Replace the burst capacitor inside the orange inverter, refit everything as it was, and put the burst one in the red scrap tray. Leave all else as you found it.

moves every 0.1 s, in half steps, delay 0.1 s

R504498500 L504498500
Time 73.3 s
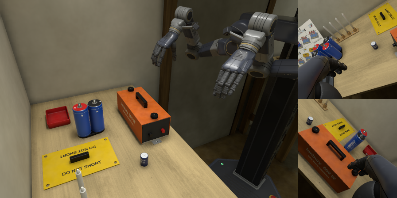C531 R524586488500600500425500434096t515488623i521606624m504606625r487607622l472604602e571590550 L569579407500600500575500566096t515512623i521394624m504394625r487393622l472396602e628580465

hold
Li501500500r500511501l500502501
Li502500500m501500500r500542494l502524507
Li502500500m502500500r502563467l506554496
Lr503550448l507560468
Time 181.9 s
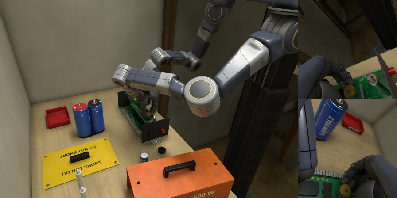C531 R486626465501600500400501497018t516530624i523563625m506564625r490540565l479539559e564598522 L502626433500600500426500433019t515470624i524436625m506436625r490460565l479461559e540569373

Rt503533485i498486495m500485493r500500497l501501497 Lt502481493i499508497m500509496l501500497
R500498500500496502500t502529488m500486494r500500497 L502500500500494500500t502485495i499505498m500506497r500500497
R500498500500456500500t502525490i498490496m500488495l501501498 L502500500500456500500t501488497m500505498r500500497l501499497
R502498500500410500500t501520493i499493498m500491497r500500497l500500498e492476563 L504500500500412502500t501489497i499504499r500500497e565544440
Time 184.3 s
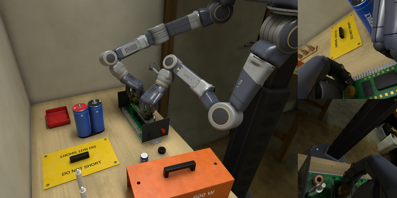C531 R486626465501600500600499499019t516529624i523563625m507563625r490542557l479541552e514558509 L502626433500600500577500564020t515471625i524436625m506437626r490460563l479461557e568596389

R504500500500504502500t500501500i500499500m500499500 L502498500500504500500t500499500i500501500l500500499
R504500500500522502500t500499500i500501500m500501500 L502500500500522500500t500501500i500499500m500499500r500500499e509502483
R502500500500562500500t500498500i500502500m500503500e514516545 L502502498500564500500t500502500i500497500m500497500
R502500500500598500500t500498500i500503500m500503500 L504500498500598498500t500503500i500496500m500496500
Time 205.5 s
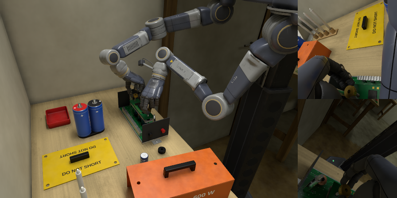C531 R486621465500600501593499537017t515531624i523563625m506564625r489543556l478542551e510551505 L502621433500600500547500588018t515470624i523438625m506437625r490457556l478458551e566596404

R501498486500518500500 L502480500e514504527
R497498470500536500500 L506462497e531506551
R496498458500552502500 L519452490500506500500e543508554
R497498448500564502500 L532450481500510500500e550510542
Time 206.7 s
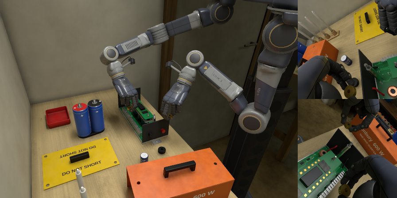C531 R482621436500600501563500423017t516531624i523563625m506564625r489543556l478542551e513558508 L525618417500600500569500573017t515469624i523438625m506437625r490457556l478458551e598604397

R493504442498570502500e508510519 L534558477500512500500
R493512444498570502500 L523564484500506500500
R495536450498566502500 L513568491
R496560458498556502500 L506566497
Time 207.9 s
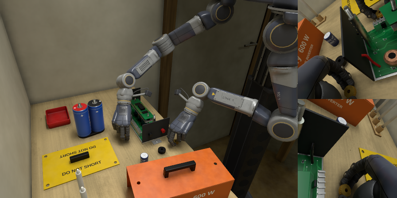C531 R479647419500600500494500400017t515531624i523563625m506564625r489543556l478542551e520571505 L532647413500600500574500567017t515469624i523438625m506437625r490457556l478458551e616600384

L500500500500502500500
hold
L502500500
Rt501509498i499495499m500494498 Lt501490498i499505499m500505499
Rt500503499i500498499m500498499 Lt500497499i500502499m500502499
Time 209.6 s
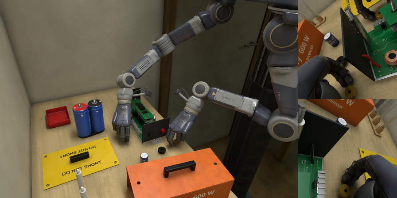C531 R479644419500600500494500400032t515523624i523571625m506570625r490540565l478539558e519569507 L532643412500600500575500567034t515479624i524430625m506430625r490459563l478460557e616600384

R514424527500524500500t500498501i500500501m500501501r500500501l500500501e488466563 L498416502500502500500t500499500i500499500m500499500r500500502l500500502
R526438546500542500500m500503501e513496577 L488412505500518500500r500500501
R533452557500556498500r500500502l500500502e543532578 L477418508498534500500
R536456565500566498500t500497500r500500501l501500501e557542571 L465428513498548500500
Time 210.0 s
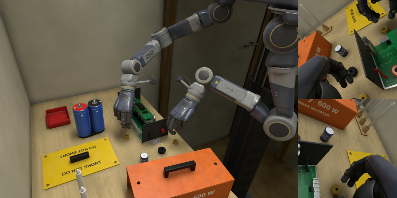C531 R483630427500600501470501404030t515525624i523570626m506570625r490540565l478539559e523568524 L530626413500600500581500559031t515476624i524430625m506430625r490460566l478461559e613601388

R536454569500572500500 L453438516500562500500
R539454573500576500500 L447446517500572500500
R539454573500578500500 L445450515500574500500
R532480559502562500500 L449452515500570502500
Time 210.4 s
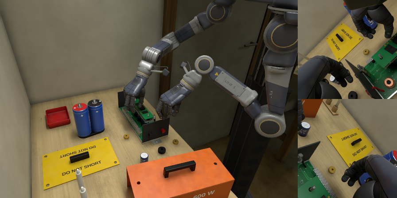C531 R490621440500600500430500429032t515524624i523570626m506570625r490540566l479539559e533576533 L521614416500600500597500522032t515476624i524430625m506430625r490460566l478461559e607603393

R519524536502538500500e536528503 L455458512500562502500
R509548515502518498500 L465468509500548502500
R504546504 L478480506500532500500
R504530500 L490490503498518500500
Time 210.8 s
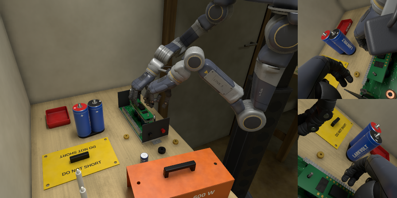C531 R494624449500600500411500455032t515523624i523570626m506570625r490540566l479539559e544583535 L510604419500600500597500474032t515476624i524430625m506430625r490460566l478461559e591603402

hold
hold
hold
hold
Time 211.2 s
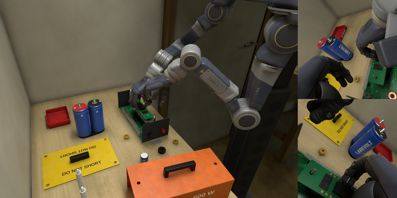C531 R494627449500600500411500455032t515523624i523571626m506570625r490540566l479539559e545584535 L509603420500600500595500469032t515476624i524430625m506430625r490460566l478461559e590603402

R502500500t500501500i500498499
Rt500505500i500494499m500496500
hold
Rt500504500i501500500m500496500
Rt500504500i500501500m500496500
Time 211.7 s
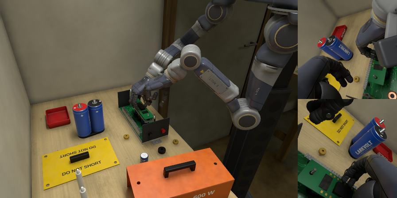C531 R494627449500600500411500455026t515527624i524569626m506567625r490540566l479539559e544584535 L509604420500600500595500469032t515476624i524430625m506430625r490460566l478461559e590603402

Rt500504500m500496500
Rt500504500m500496500
Rt500501500i500498500m500499500 L502498500
Rt501511497i499493499m500495498r500500499l500500499
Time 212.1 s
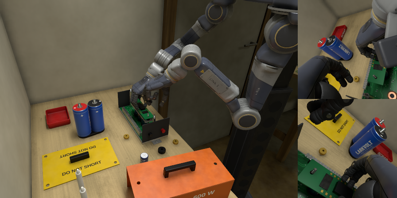C531 R494627449500600500411500455023t515529625i524571626m506564626r490540566l479539559e544584535 L509603420500600500595500469032t515476624i524430625m506430625r490460566l478461559e590603402

Rt502520493i499489497m500491496r500500497l500500497
Rt503525490i498486496m499489494l501500497
R502490500t502522491i499492497m499488494r500500497
R502474500t502523492i499491498m499486495r500500497l501501497
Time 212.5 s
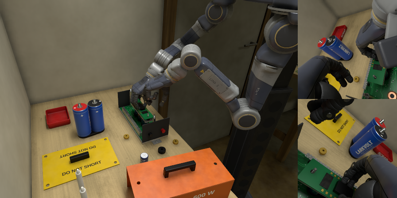C531 R494627449500600500411500455017t515532624i523564624m506564625r490540563l479539557e545584535 L509603420500600500595500469032t515476624i524430625m506430625r490460566l478461559e590603402

R500460500t502522492m500486495
R500454500r500500497l500500498
R492442505r500501497l500500498
R479428512e465466507
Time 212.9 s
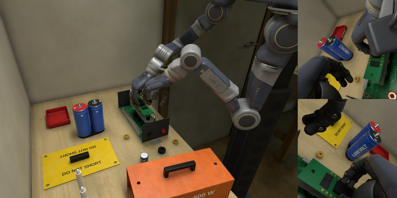C531 R494618449500600500411500455016t516532624i523564625m506564625r490540560l479540554e541581535 L509603420500600500595500469032t515476624i524430625m506430625r490460566l478461559e590603402

R454444526
R428480545m499486494r500501498l500501499
R411506556
R407512557
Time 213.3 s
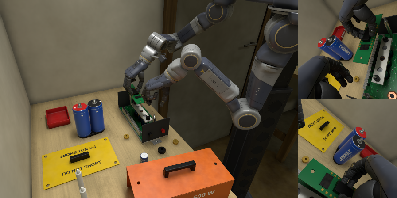C531 R481610457500600500411501455016t516532624i523564625m506563625r490541557l479540552e537575539 L509603420500600500595500469032t515476624i524430625m506430625r490460566l478461559e590603402

R407512557r500501499l500501499e485474513
R409512557e481472510
R411518554e482480500
R414530552e481486492
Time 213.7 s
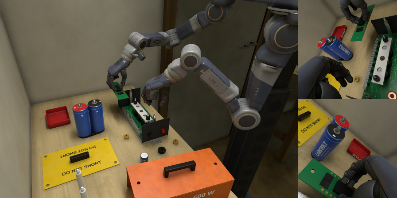C531 R460613470501600500411501455016t516532624i523564625m506563625r490542556l478542551e533570541 L509603420500600500595500469032t515476624i524430625m506430625r490460566l478461559e590603402

R432552542e487498485
R454580528e494514476
R477594514e501524472
R496596504e505530471
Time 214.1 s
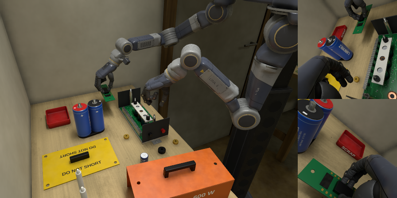C531 R446627478501600500411501455016t516532624i523564625m506563625r490542556l478542551e532571537 L509603420500600499595500469032t515476624i524430625m506430625r490460566l478461559e590603402

R504582498e506526475
R506560497
R504538498
R504526500
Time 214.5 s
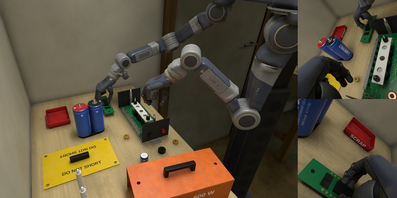C531 R446642478501600500411501455016t516532624i523564625m506563625r490542556l478542551e533575533 L509603420500600500595500469032t515476624i524430625m506430625r490460566l478461559e590603402

R504514500
R502504498
hold
hold
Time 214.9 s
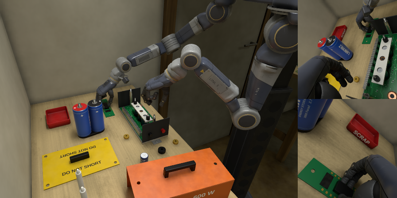C531 R446646479500600500411500455016t516532624i523564625m506563625r490542556l478542551e533576532 L509603420500600500595500469032t515476624i524430625m506430625r490460566l478461559e590603402

Rt501521492i499492497r499501499 Lt500499500
Rt500510497i500496499m500493498 Lt500496499m500501500l501500500
Rt500499500i500501500m500501500r500499500 Lt500492499i500502500m500503500r500500499l501500499
Rt500499500i500502500m500502500r501499500 Lt500497500i500501500m500501500r499500500l501500500
Rt500498500i500503500m500503500 Lt500494499i500503500m500503499r500500499l500500499
Rt500497500i500504500m500504500 Lt500505500i500500501m500499500r500500501l500500501
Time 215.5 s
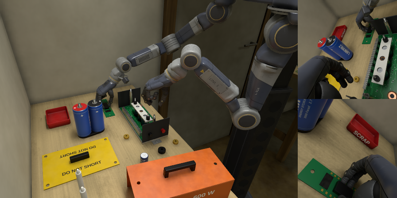C531 R446646478500600500411500455020t516530624i523566625m506565625r490542556l478542551e533576532 L509603420500600500595500469025t515471624i524431625m506431625r490460565l479461559e590603402

Rt500496500m500504500 Lt500505501
Ri499500500 Li500499500
Rt500497500i500499500m500502500
R504486500m500502500 L500506504
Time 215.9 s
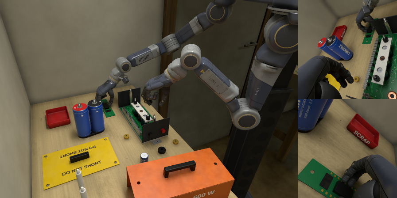C531 R446646478500600500411500455027t515527624i523568625m506569625r491542556l478542551e533576532 L509603420500600500595500469030t515475625i524431626m506431625r490460566l479461560e590603402

R504464500t500499500 L497514508
R502438500t500499500r500498502l500499503 L495524514
R502416500i500501500m500499500r499499506e490472523 L494530521
R508404495500496500500m500499500r499499505l501498506e488466527 L490536525
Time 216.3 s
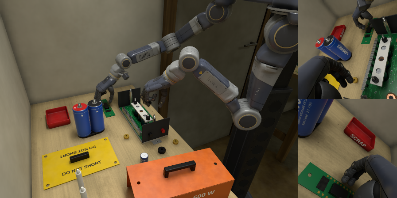C531 R446639478500600500411500455029t515525624i523568625m506571625r491541556l478541552e533575534 L508607422500600500595500469030t515476625i524431625m506431625r490460566l479461560e592603402

R516402495500492500500e490468527 L488542525502500500500
R539416486500480500500r500500502l500500503e501476528 L488544527
R566438478500464500500r500500502l500500502 L489542529
R586464472502454498500t500499500r500500502l500500502 L488540527
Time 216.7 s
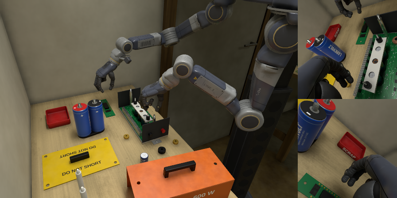C531 R450619477500600500414500448029t515525624i523569625m506570625r490540562l479539557e532568541 L505616428500600500595500469030t515476625i524431625m506431625r490460566l479461560e594603401

R596486469500448498500r500500502 L490536523
R599498467500444498500r500500502e526506522 L493532517
R599502467500444498500r500500502e522504518 L497530508
R590514470500450500500e521510508 L500528502
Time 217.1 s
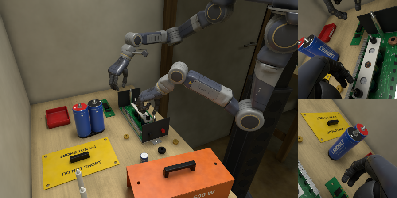C531 R472614470500600501444501417030t515524624i523569625m506570625r490540565l478539559e540569548 L502625433500600500595500469030t515476625i524431625m506431625r490460566l479461560e595603400

R576538475500456500500 L502524498
R553554483500470498500 L502518498
R523562492 L502514498
R506556497 L502510500
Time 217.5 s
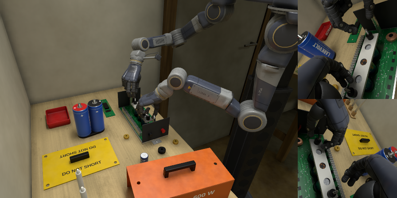C531 R486623465500600501469500405030t515524624i523569625m506570625r490540566l478539559e545574547 L502630433500600500595500469030t515476625i524431625m506431625r490460566l479461560e596603400

R500542498
R502524500
hold
R502500500
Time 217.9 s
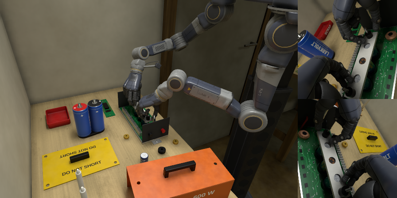C531 R486631465500600500469501405030t515524624i523569625m506570625r490540566l478539559e546577545 L502631433500600500595500469030t515476625i524431625m506431625r490460566l479461560e596603399

hold
Ri500501500 Lt500497499
Rt500504500i500497500m500495500 Lt500493499i500504500m500504500
Lt500494500
Rm500495500 Li500505500m500504500
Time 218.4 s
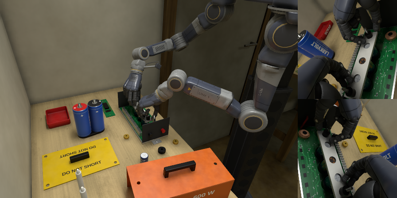C531 R486631465500600500469500405026t515526624i523568625m506567625r490540566l478539559e546577545 L502631433500600500595500469024t515471624i524432625m506433625r490460566l479461560e596603399

Rt500503500i500497500m500495500 Lt500502500i500505500m500504500
Rm500495500 Li500505500m500504501
Rt500503500i500497500m500495500 Li500505500m500504500
Rt500503500i500497500m500495500 L502500498i500505500m500505500
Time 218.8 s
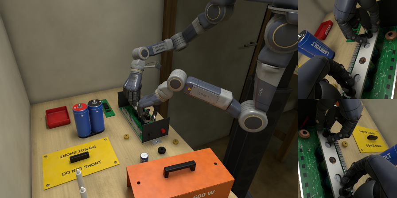C531 R486631466500600500469501405019t515529624i523565625m506561625r490540566l478539559e546577545 L502631433500600500595500469020t515472624i524438625m506437625r490460566l479461560e596603399

Rt500503500i500497500m500495500 Li500505500m500505500
Rt500503501i500497501m500501500 Li500506500m500505500
Rt499499500i500497500 Lt500498500i500502499m500501499
Ri500496500 Lt501493499i499503498m500502498r500500499l500500499
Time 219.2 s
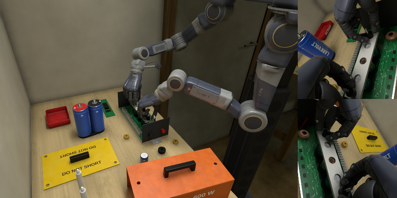C531 R486631465500600500469500405014t516531624i523561625m507558626r490540566l478539559e546577545 L502631433500600500595500469016t515473624i524442626m506442626r490460566l479461560e596603399

Ri500494500 Lt501489498i498504498m500504498r500500497l500500497
Rt500505499i500499499m500497499 Lt501490497i499505498m500505498l501500497
Rt501510498i499498498m500495498r500500498l501500498 Lt500491498i499507498m499506498r500500497
Rt501513497i499496498m499494498r500500497 Lr500500497l501499498
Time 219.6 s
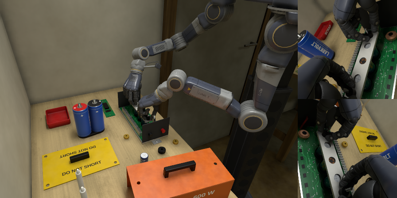C531 R486631465500600500469501405012t515532624i524558625m507560625r490540566l478539559e546577545 L502631433500600500595500469011t516468624i524442625m507442625r490460563l479461557e596603399

Rt501510498i499496499m499495498r500500497l501500497 Lr500500497l500500498
R502490498t501508498r500500497 L504490498r500500497l500500498
R502476498t500508498i499495498m500495498r500500497l500500498e491488507 L504476498r500500497l500500498
R502466498r500500497l500500498e489484509 L502466498
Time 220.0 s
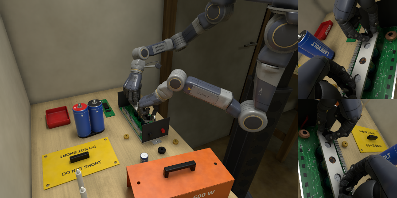C531 R486630466500600500468501405010t515533624i523559625m506559625r490540562l479540556e545576546 L502630433500600500595500469010t515467624i524443625m506442625r490460560l479460555e596603400

R504464498e491486507 L502464498r500499497l500499498
R504462498t500510497r500501497l500501498e491486507 L502462498
R502460500l500501498 L502460498
R501454512500506500500r500501498l500501498 L501448494r499499499l500499499
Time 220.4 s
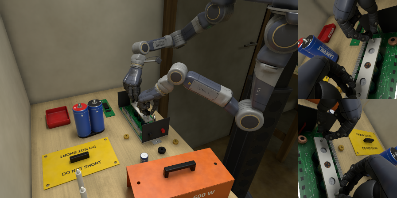C531 R486622465500600500469500405010t515533624i523558625m506559625r490541559l479540553e543573548 L502622433500600500595500469010t515468624i524443625m506442625r491459557l479459552e593603401

R503448534500514500500r500501498l500501498 L497430486
R504458564500526500500 L486448461
R506476588500536500500e564498542 L476488432r500498499l500500499
R507492598500540500500r499501499e576502539 L470520414
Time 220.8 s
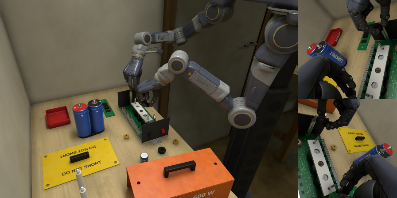C531 R486612476500600500455500411010t515533624i523558625m506559625r490542556l478541551e552571555 L500611427500600500595500469010t515468624i524444625m506443625r490458556l478458551e587602403

R505500600500542500500e579506529 L466530409
R506520590500538500500 L466536411
R505548574502532500500 L470544414
R503574550502522500500 L476560430
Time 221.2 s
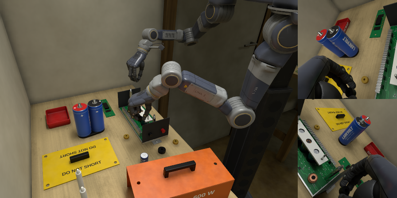C531 R487615497500600500430500428010t515533624i523558625m506559625r490542556l478542551e570575559 L492618408500600500595500469010t515468624i524444625m506443625r490457556l478458551e584602402

R502592522 L484578453
R503594506500502500500e516526478 L494586474
R502586500 L499582490
R502568500 L502566498
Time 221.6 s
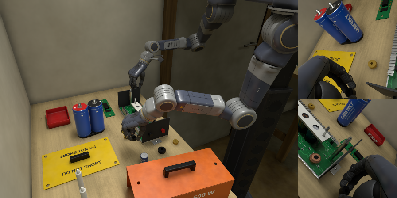C531 R487633502500600500425500433010t515533624i523558625m506559625r489542556l478542551e575580555 L489633399501600501595500469010t515468624i524444625m506443625r490457556l478458551e585602401

R504548500 L504546502
R502530500 L504530500
R502522498 L502522500
R502514498 L502514500
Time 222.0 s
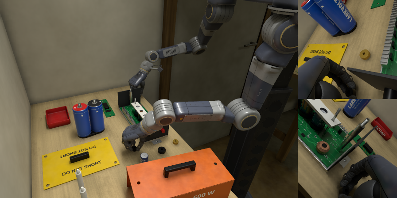C531 R487645502500600500425500433010t515533624i523558625m506559625r489542556l478542551e575583552 L489645399500600500595500469010t515468624i524444625m506443625r490457556l478458551e588602401

hold
Rt499511497i500496499m500494498r500501500
hold
hold
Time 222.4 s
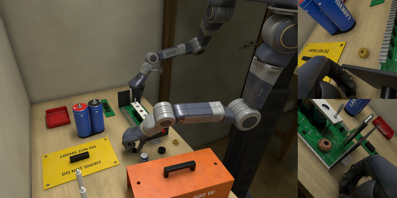C531 R487647502500600500425500433010t515533624i523558625m506559625r490542556l478542551e575584551 L489647399500600500595500469010t515468624i524444625m506443625r490457556l478458551e588603401

Re505512488
Re515532463
Re521544444
Re518546436
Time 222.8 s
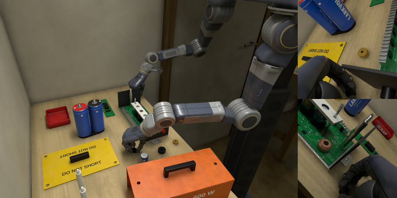C531 R487646502500600500425500433010t514534624i524558625m506559626r490543556l478542551e578590544 L489647399500600500595500469010t515468624i524444625m506443625r490457556l478458551e588602401

R502498500e514542434
R502498500502500500500e510536435
Re504530435
Re502524438
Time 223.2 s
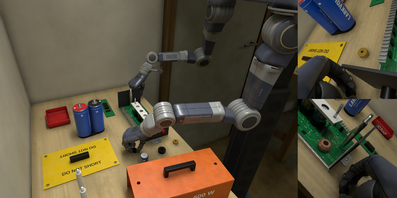C531 R487646502500600500425500433010t514534624i524558625m506560626r490543556l478542551e581598529 L489647399500600500595500469010t515468624i524444625m506443625r490457556l478458551e588603401

Rt501510497i499497499m500493497e499520444
Re498514454
hold
hold
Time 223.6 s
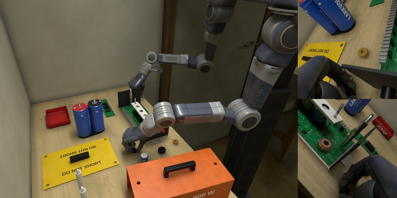C531 R487646502500600500425500433010t514534624i524558625m507559626r490543556l478542551e581601520 L489647399500600500595500469010t515468624i524444625m506443625r490457556l478458551e588603401

hold
hold
Rt501507498i499498499m499495498 Lt500494499i499504499m500503499
Rt500502500i500499500m500499500 Lt500499500i500501500m500501500
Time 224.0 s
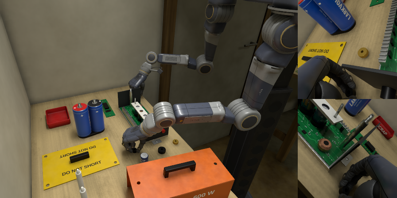C531 R487646502500600501425500433010t514534624i524559625m507559626r490543556l478542551e581601520 L489647399500600500595500469010t515468624i524444625m506443625r490457556l478458551e588603401

Rt500499500i500501500m500501500 Lt500501500i500499500m500499500
Rt500498500i500502500m500503500 Lt500502500i500497500m500498500
Rt500497500i500504500m500504500 Lt500503500i500496500m500496500
Rt500495500i500505500m500506500r500500501l500500501 Lt500505500i500493500m500493500r500501501l500500501
